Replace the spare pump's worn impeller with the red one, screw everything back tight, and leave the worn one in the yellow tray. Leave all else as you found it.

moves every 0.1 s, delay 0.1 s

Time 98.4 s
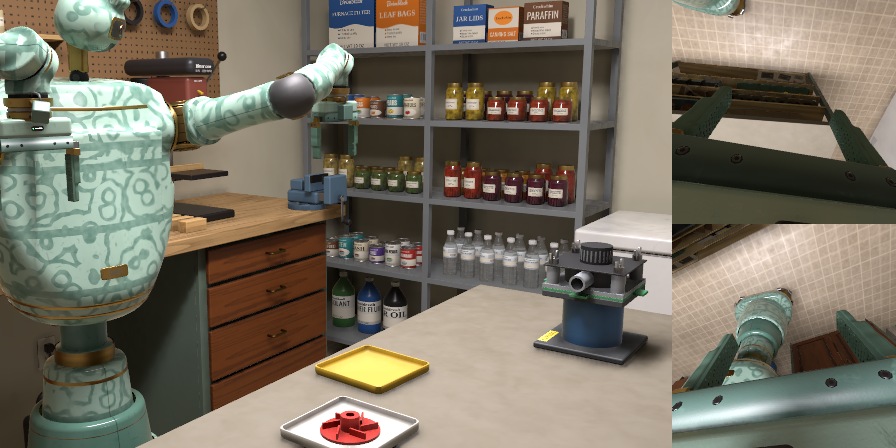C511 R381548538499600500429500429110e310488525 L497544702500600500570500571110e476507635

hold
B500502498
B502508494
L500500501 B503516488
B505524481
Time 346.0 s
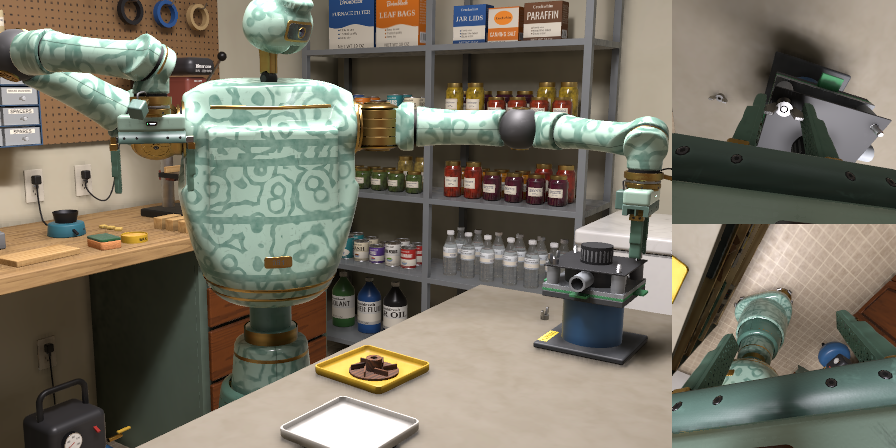C511 R419548575500600501402500480110e352488603 L643584603500600500431500427039e598525660

L500501501499543500500
L500501501500527500500
L500501501500510500513
hold
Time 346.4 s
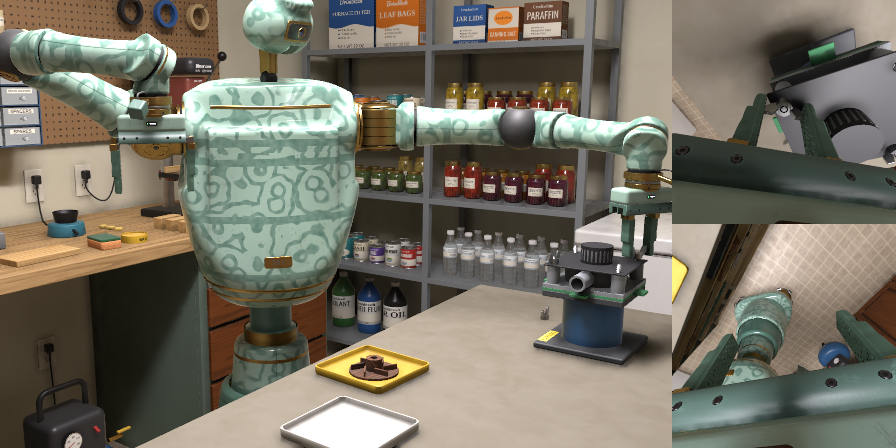C511 R419548575500600501402500480110e352488603 L643584603501600500405501469044e598525660

hold
hold
L500498500
L500491500
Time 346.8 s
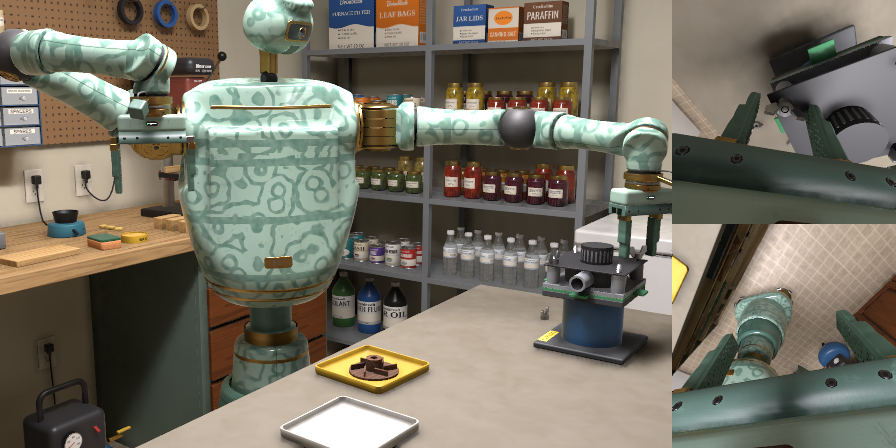C511 R419548575500600501402500480110e352488603 L643584603501600500405501469052e598525660

L500484500
L500483502500502500500
L500487503500506500500
L501493507500515500500
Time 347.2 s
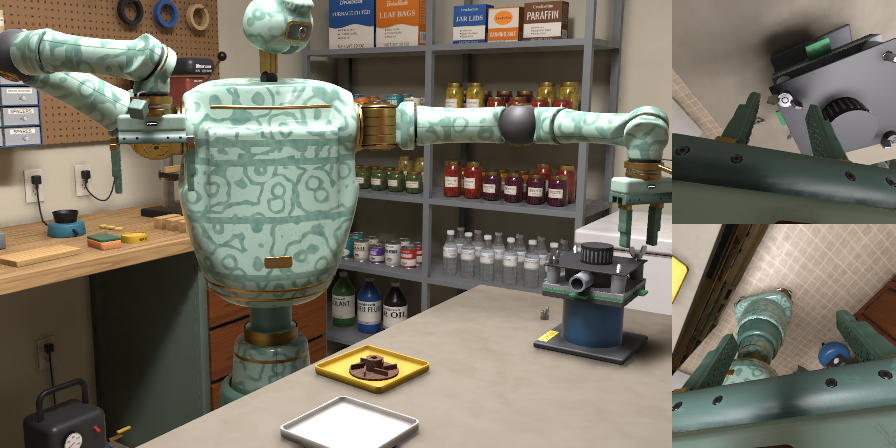C511 R419548575500600501402500480110e352488603 L643577603501600500404501473052e599523661

L502497511500523501460
L502499511500523501460
L501500509500518500460
L500500505500511500500
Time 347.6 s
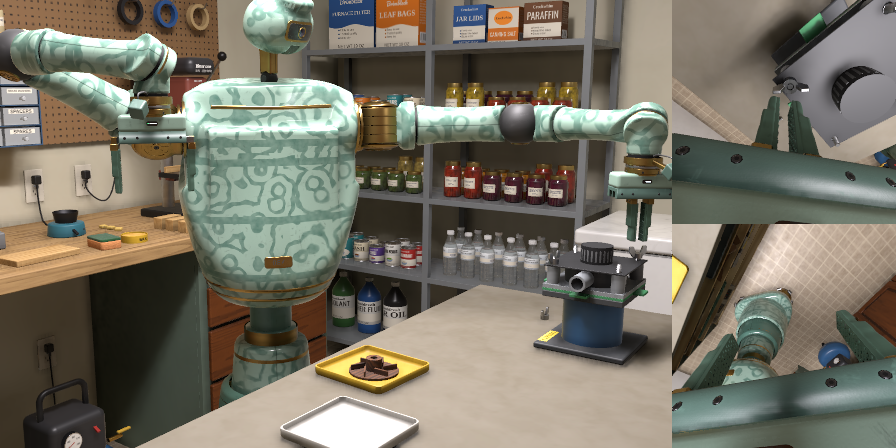C511 R419548575500600501402500480110e352488603 L644577608500600500400500504003e599523664

L500499502
hold
hold
hold
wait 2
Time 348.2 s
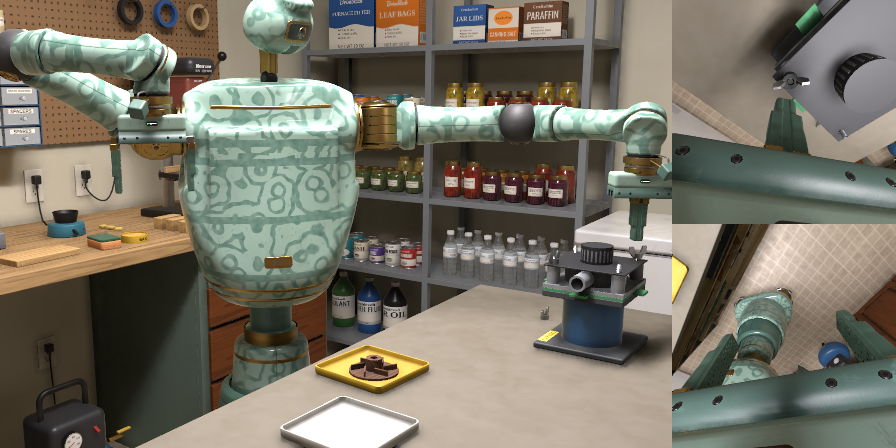C511 R419548575500600501402500480110e352488603 L644577608500600500400500508000e599523665

hold
L499500500
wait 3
L500504501
L499509501
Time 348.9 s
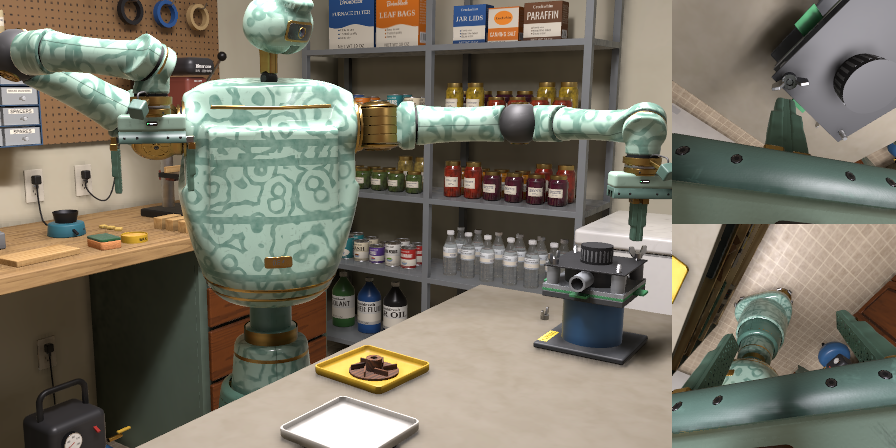C511 R419548575500600501402500480110e352488603 L644578608500600500400500508000e599523665

L500509501
L503504500
L506501498
L508500495
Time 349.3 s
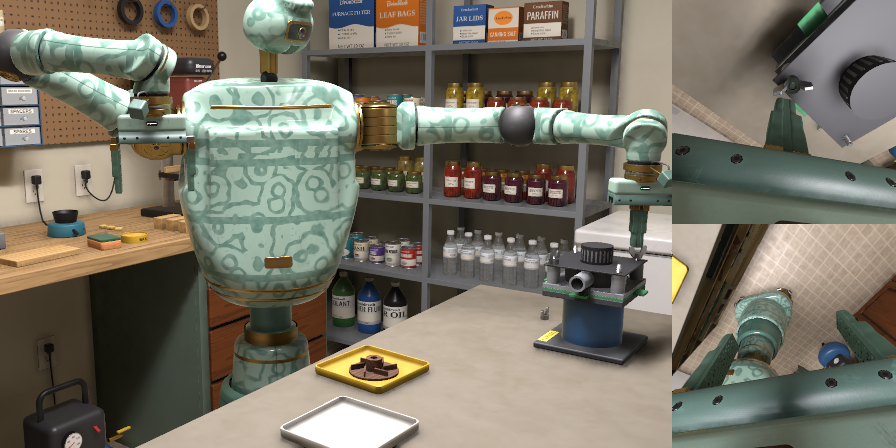C511 R419548575500600501402500480110e352488603 L645580608500600500400500508000e599524663

L509500489
L507500483
L501500480
L493500480
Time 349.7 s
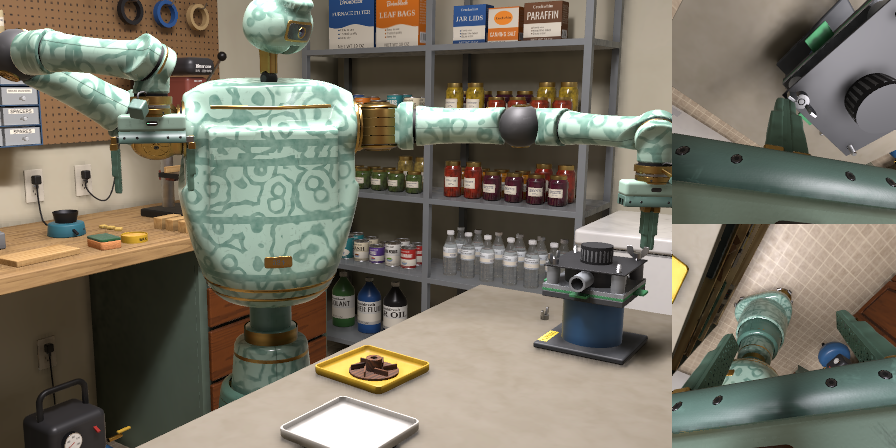C511 R419548575500600501402500480110e352488603 L648580602500600501400500508000e597524652

L486500484
L481499492
L479499502
L480499510
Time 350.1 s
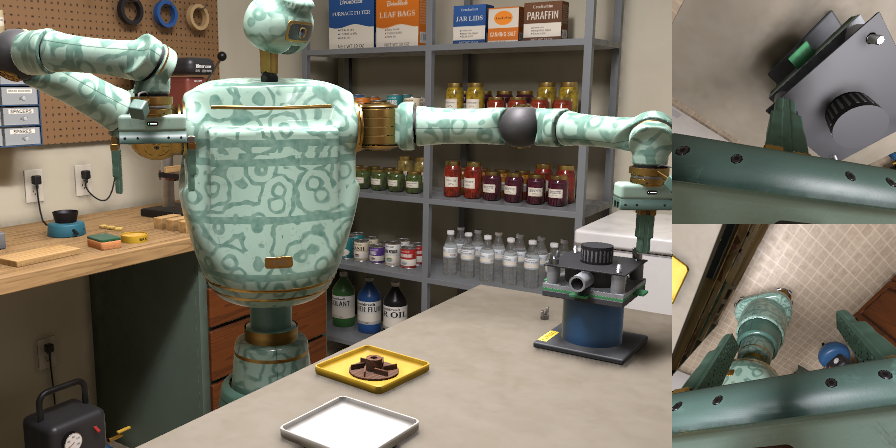C511 R419548575499600501402500480110e352488603 L641581598500600500400500508000e598524656

L488499517
L496499521
L505500521
L513500517
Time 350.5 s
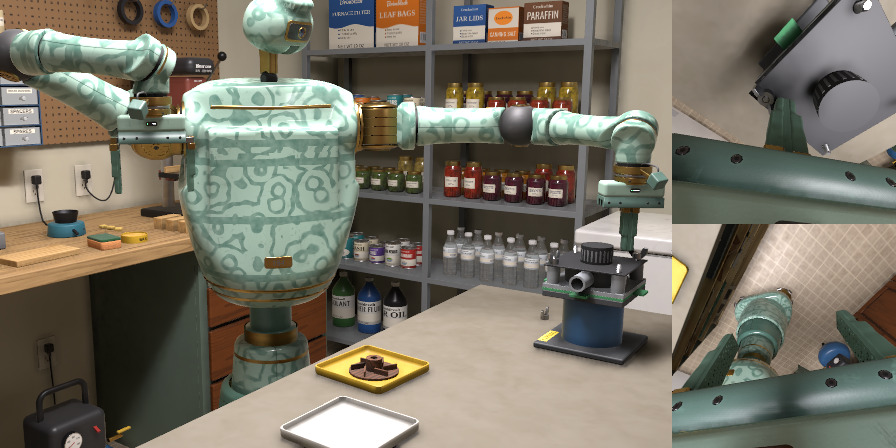C511 R419548575500600501402500480110e352488603 L639581605500600500400500508000e599524666

L519500509
L520500500
L519500492
L514500485
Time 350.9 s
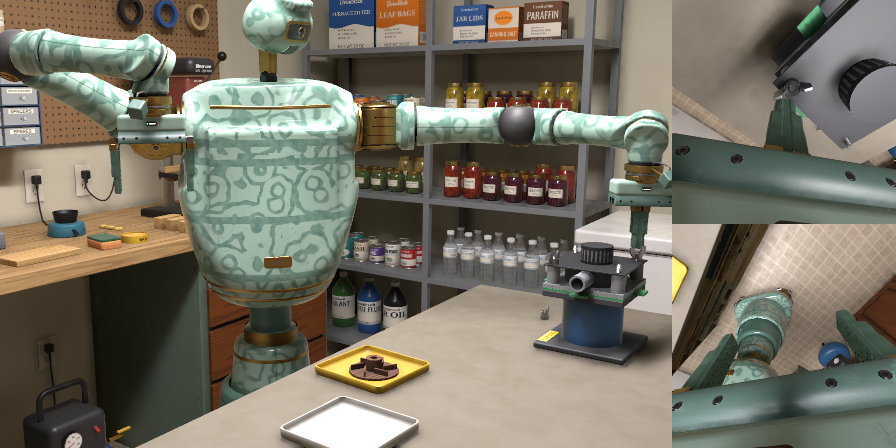C511 R419548575500600501402500480110e352488603 L647581606499600500400499508000e598524660

L504500481
L496500480
L488500483
L482500489
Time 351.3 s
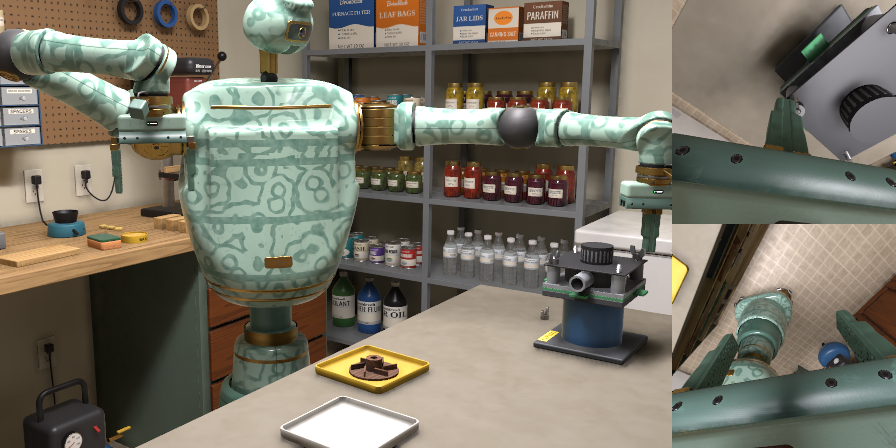C511 R419548575499600501402500480110e352488603 L646581599500600501400500508000e596524651

L480499499
L479499505
L484499514
L492499519
